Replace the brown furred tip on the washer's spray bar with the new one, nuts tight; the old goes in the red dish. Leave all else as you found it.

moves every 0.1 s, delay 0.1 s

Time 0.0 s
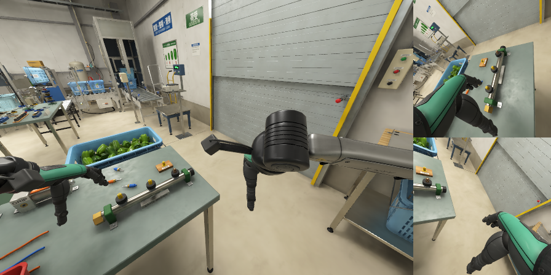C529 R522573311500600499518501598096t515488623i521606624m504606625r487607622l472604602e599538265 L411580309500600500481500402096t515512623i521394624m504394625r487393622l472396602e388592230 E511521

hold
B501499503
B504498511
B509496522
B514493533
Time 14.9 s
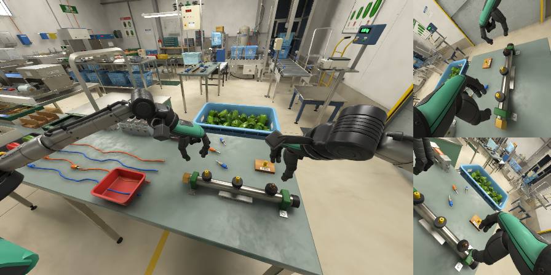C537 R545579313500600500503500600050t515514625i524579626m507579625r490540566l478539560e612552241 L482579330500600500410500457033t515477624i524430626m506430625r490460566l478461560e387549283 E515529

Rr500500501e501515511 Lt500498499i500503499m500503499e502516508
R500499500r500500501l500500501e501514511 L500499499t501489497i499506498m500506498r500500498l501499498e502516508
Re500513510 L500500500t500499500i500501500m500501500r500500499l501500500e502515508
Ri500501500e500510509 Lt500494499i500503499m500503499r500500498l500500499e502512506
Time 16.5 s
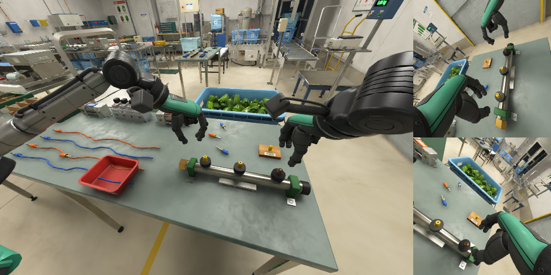C541 R543568307500600500523500597048t515515625i524578626m507578625r490540566l479539560e609548245 L481565323500600500410500457026t515473625i524433625m507432625r490460566l479461560e386545281 E515529

R498518497500539499500e483475527
R498516497501539499500e481469524
R499517497501538499500t500502500i500498500m500498500e480464522
R500518497501531499500t500505500l500500499e482471517
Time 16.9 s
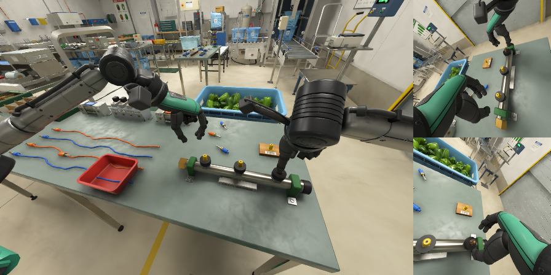C541 R542575305500600500571500571048t515515625i524578626m507578625r490540566l479539560e602538255 L480564323500600500410500457026t515473625i524433625m507432625r490460566l479461560e387544280 E515529

R500520498501522500500t500502500m500499500l501500500e488487511
R500520500501511500500e493495506
R500520500500504500500t500502500i500498500m500498500e496495503
R500514500500499500500t500507500i500492500m500492500e499493500
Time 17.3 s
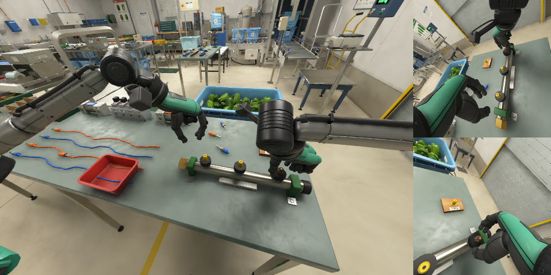C541 R542583304500600501590499543043t515518625i524577626m507576625r490540566l479539560e596530260 L480564323500600500410500457026t515473625i524433625m507432625r490460566l479461560e387544280 E515529

R500506500500497501500t500508500i500491500m500491500e501492498
R500501500500496500500t500508498i500496499m500496499r500500499l500500499e501491498
R500499499500496500500t501518495i499492498m499494497r500500497l500500498e500491498
Rt503530490i498487496m499489495l500500497e501494498
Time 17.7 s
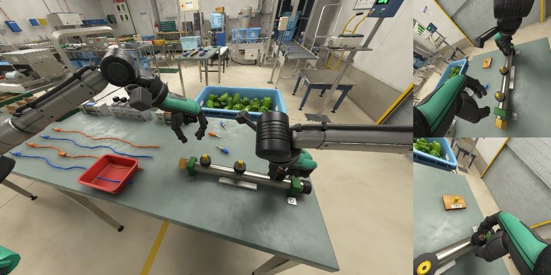C541 R542587304500600500589500545032t515523625i524570626m507569625r490540566l479539560e596527260 L480564323500600500410500457026t515473625i524433625m507432625r490460566l479461560e387544280 E515529

R501499500t503531489i498484496m499486495r500500497
Rt503532488i498482495m500486495r500500497l501500497
Rr500500497
Rr500500497l501501498
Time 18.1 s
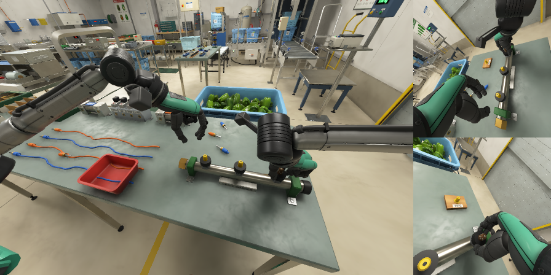C541 R542587304500600500588500547028t516525624i524569625m506568624r490540562l479539556e596525259 L480564323500600500410500457026t515473625i524433625m507432625r490460566l479461560e387544280 E515529

R500498500500497500500r500500497l500500498
R501498500499486500500e506486491
R501499501499473500500r500501497l500500498
R502499501499459500500
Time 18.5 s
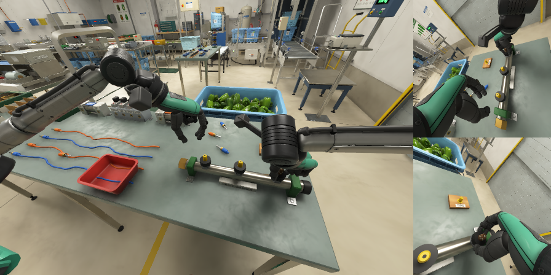C541 R542587304500600500581500559028t516525624i524569625m506567624r490540559l479539554e597524258 L480564323500600500410500457026t515473625i524433625m507432625r490460566l479461560e387544280 E515529

R502499501499449500500
R502500501499444500500r500501499l500501499
R501500501499444501500e530509451
R501501500499446501500
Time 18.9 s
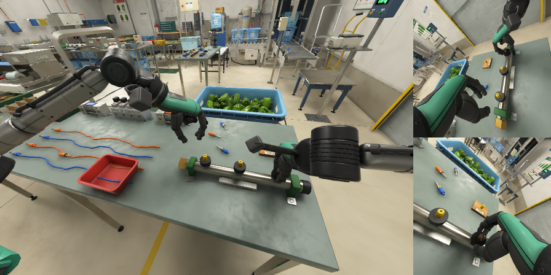C541 R542587304501600500522500598028t516525624i524569625m506567624r490541557l479540552e610524243 L480564323500600500410500457026t515473625i524433625m507432625r490460566l479461560e386544280 E515529

R501501500499448501500t501533487m499488496r499501499l500501499
R500502499498451500500
R500502499499454500500
R500502499499456501500e500502499
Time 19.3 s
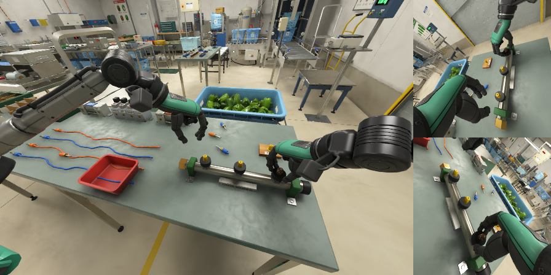C541 R542586305501600500445500584027t515526624i524569625m505568624r490542556l478542551e617528228 L480564323500600500410500457026t515473625i524433625m507432625r490460566l479461560e387544280 E515529

R500502499498456501500
R499502499498455501500
R499502499498451500500
R499501499498447500500
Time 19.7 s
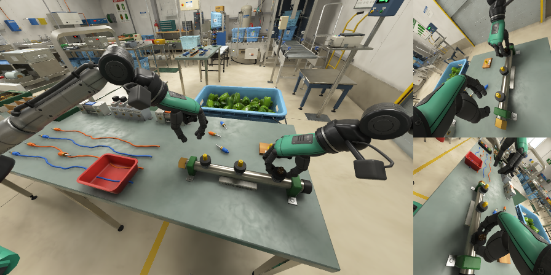C541 R542585305500600501410500543027t515526624i524569625m505568624r490542556l478542551e617528230 L480563322500600500410500457026t515473625i524433625m507432625r490460566l479461560e387544280 E515529

R499501499498444500500
R499501498498443500500
R499501498498442500500e470504544
R499500498498442500500
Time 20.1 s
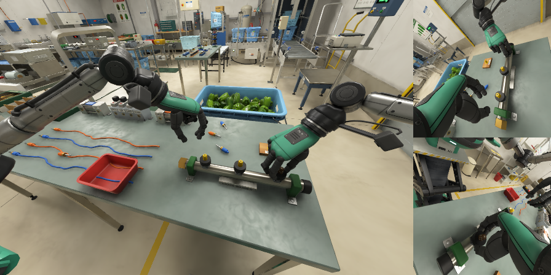C541 R542585305500600501406500466027t514526624i524569625m505568624r490542556l478542551e610533245 L480563322500600500410500457026t515473625i524433625m507432625r490460566l479461560e387544280 E515529

R499500498498443499500e465499538
R499500498498444499500t503531488r500501500
R499499498499443499500e466492529
R499498498499443499500e467476523
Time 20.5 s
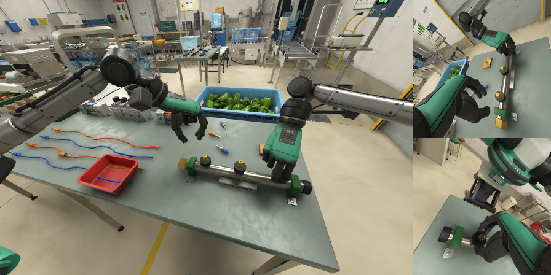C541 R541586305499600500460500409028t514526624i524569625m505568624r490542556l478542551e596533260 L480564323500600500410500457026t515473625i524433625m507432625r490460566l479461560e387544280 E515529

R499498498499443498500e468462516
R500498498499445499500e471462511
R501498498499462499500
hold
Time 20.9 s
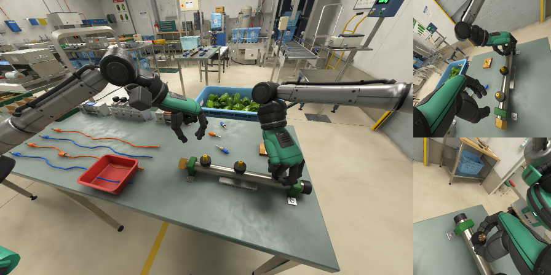C541 R541586305499600500536500407028t514525624i524569625m505567624r490543556l478542551e583521267 L480564323500600500410500457026t515473625i524433625m507432625r490460566l479461560e387544280 E515529

R501498499500497500500
Rt504531489m501489496
hold
R500499499500500500500
hold
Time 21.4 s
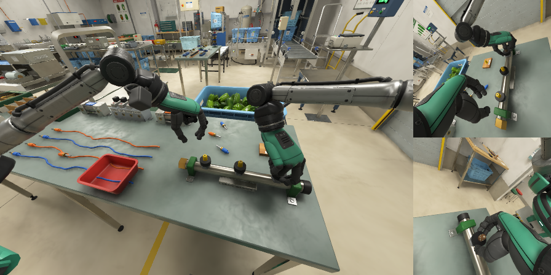C541 R541586304500600500543500410028t514525624i524569625m506567624r490543556l478542551e582520268 L480563323500600500410500457026t515473625i524433625m507432625r490460566l479461560e387544280 E515529

hold
hold
R500499499500500500500
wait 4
R501499499500499500500t502518495i498491498m500494498
R501498499501501500500t500502500i500499500m500499500
R501498499501522499500t500499500i500501500m500501500
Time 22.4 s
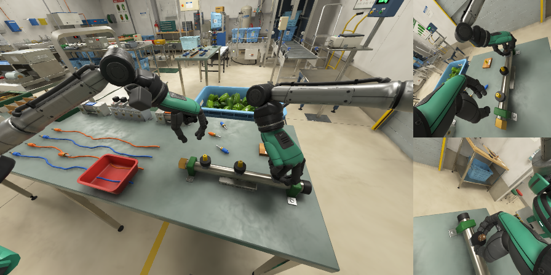C541 R541586304500600500544500410029t514524624i524569625m506567624r490543556l478542551e582520268 L480564323500600500410500457026t515473625i524433625m507432625r490460566l479461560e387544280 E515529

R501499499501547500500t500499500i500502500m500502500e514503493
R501500500501560501500t501499500i500502500m500502500
R502500500501562500500t502499500i500503500m500503500e531503479
R501500499501562501500t502493499i500507500m500508500r500499502l500499501
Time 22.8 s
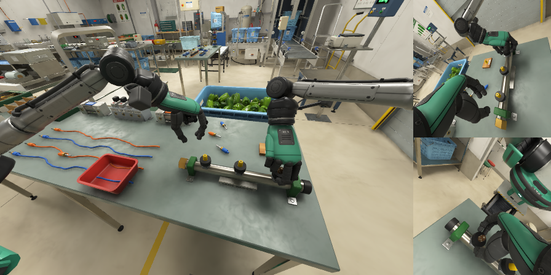C541 R541586304500600500480500402034t514521625i524571625m507570625r490543556l478542551e587521265 L480563323500600500410500457026t515473625i524433625m507432625r490460566l479461560e387544280 E515529

R500500499502563501500t501494499i500505500m500507500r500498506l501498505e538499467
R500500499502563501500t501496500m500504500r500499505l500499504
R501500499501563501500t500500501r500499503l500499503e535494457
R501500499501563501500r500500502l500500502
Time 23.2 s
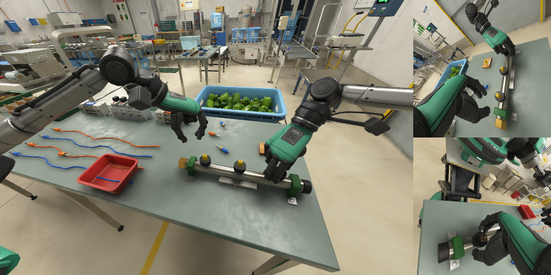C541 R542586304501600500411501454046t515516624i524576625m507577625r490541561l478540555e602521252 L480563322500600500410500457026t515473625i524433625m507432625r490460566l479461560e386544280 E515529

R500499499502562500500r500500502e524487454 Le500500500
R499499499502556501500r500500502l501500502
R499498500502549501500r500500502e507478470
R499499500502544501500r500500502l500500502
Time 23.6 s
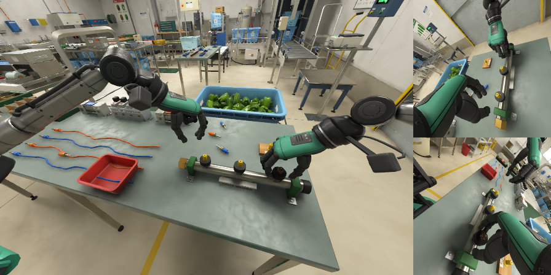C541 R542586304500600500406501535045t515517625i524576625m507576625r490541563l478540557e612517235 L480563323500600500410500457026t515473625i524433625m507432625r490460566l479461560e386544280 E515529

R500498500502538500500r500500502l500500502
R500499499501533500500
R500499500500531500500r500499501e490477498
R499500500500532500500r500499501l501499501e497494501
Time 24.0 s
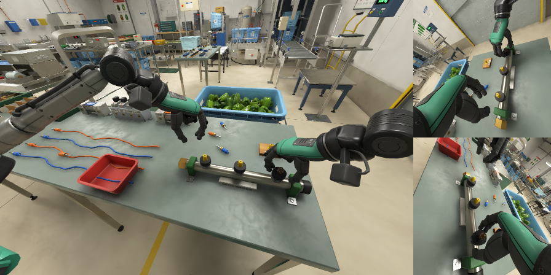C541 R542586304500600500437500577044t515517625i524576625m507576625r490541565l478540559e610504229 L480563323500600500410500457026t515473625i524433625m507432625r490460566l479461560e387544280 E515529

R499499501501536500500e504513506
R500499501502540500500e506523512
R500498502502544500500e501524522
R499498501502552500500
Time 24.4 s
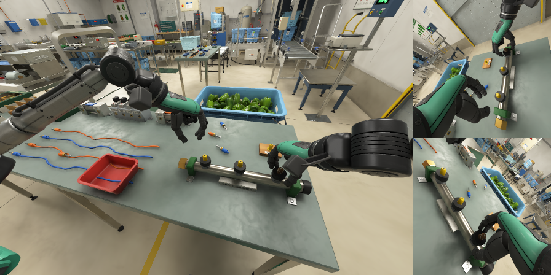C541 R542586304500600500484500599044t515517625i524576625m507576625r490540566l479539560e610507231 L480564323500600500410500457026t515473625i524433625m507432625r490460566l479461560e386544280 E515529

R498498501502559500500
R498498501502562500500
R499499501501562500500e456493548
R499499500500562500500e453493542
